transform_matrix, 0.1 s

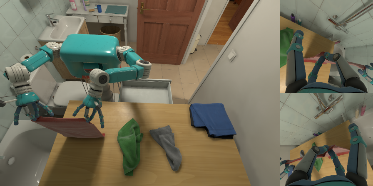R 637 -101 1267, 68 24 -70, -66 -22 -72, 1, tips 0 0 122, 75 0 122, 0 14 122, -75 0 122. L 633 150 1269, 68 -25 -69, 65 -22 72, 0, tips 0 0 122, 77 0 122, 0 -13 120, -76 0 122. Base. Camera 883 376 1881, -57 2 -82, -3 100 4
right matrix: 0.330 -0.659 0.676 0.637 -0.944 -0.222 0.245 -0.101 -0.011 -0.719 -0.695 1.267; gripper: 0.001; thumb: 0.000 0.000 0.122; index: 0.075 0.000 0.122; middle: 0.000 0.014 0.122; ring: -0.075 0.000 0.122
left matrix: 0.339 0.652 0.678 0.633 0.941 -0.224 -0.254 0.150 -0.014 0.724 -0.690 1.269; gripper: 0.000; thumb: 0.000 0.000 0.122; index: 0.077 0.000 0.122; middle: 0.000 -0.013 0.120; ring: -0.076 0.000 0.122
base: 0.000 0.000 0.000

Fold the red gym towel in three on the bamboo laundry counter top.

right matrix: 0.364 -0.613 0.701 0.647 -0.932 -0.236 0.276 -0.101 -0.004 -0.754 -0.657 1.287; gripper: 0.000; thumb: 0.000 0.019 0.106; middle: 0.000 -0.015 0.102
left matrix: 0.364 0.608 0.706 0.644 0.931 -0.230 -0.282 0.150 -0.009 0.760 -0.649 1.289; thumb: 0.000 -0.019 0.106; middle: 0.000 0.012 0.103
